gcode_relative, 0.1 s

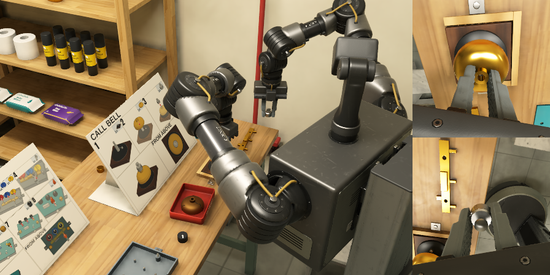R 484 -286 991, 0 0 -100, -74 -67 0, 23. L 504 -62 939, 0 0 -100, 100 4 0, 17. Base. Camera -363 864 1929, 57 -57 -59, -71 -71 -1

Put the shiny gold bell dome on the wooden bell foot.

T1 G91 G1 X0.0 Y0.0 Z0.0 A0.0 B0.0 C0.0 S0.0
T2 G91 G1 X0.2 Y-0.3 Z-3.6 A0.0 B0.0 C0.0 S0.0
